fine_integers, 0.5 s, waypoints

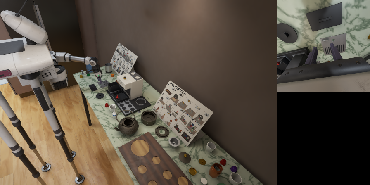R 600 167 76, 14 -2 -99, 4 100 -1, 43. Base. Camera 193 -1096 964, 45 64 -62, 84 -54 4
59965,16722,7587,571,29990,-240,4290,0,0,0

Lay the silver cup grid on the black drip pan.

60023,17362,6123,563,29969,-152,4290,-2,-27,-1
